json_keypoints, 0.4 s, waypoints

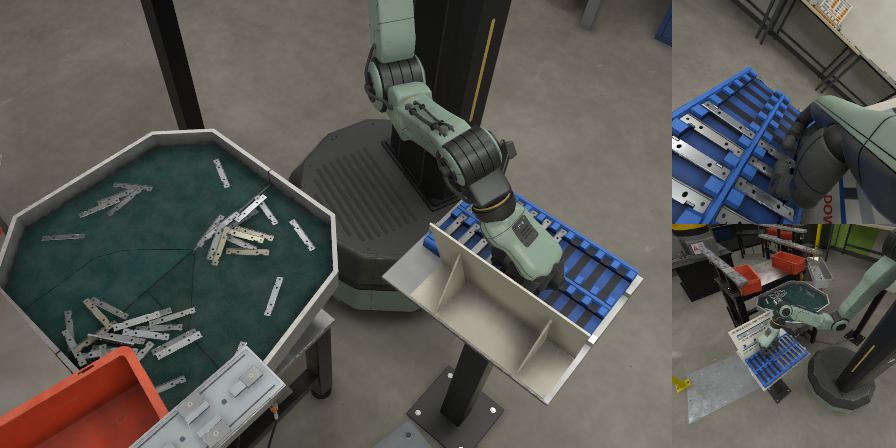R 109 578 92, -1 3 -100, -36 93 3, 8, tips 22 35 129, 25 72 131, 8 53 82, -13 50 73. Base. Camera 620 923 1010, -26 -52 -81, -89 45 -1
{"arm": {"points": [110.6, 574.3, 211.5, 114.0, 565.1, 91.1, 104.0, 591.2, 92.0], "thumb": [22.4, 35.4, 129.0], "index": [24.8, 72.2, 130.9], "middle": [8.3, 52.6, 82.4], "ring": [-13.3, 49.6, 72.6]}, "base": [0.0, 0.0, 0.000]}

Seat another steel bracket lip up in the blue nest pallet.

{"arm": {"points": [110.2, 531.1, 244.4, 114.6, 519.1, 124.4, 105.8, 543.4, 124.4], "thumb": [22.4, 37.9, 128.9], "index": [23.8, 74.2, 130.9], "middle": [8.3, 52.6, 88.1], "ring": [-13.3, 48.5, 78.3]}, "base": [0.0, -0.1, 0.000]}
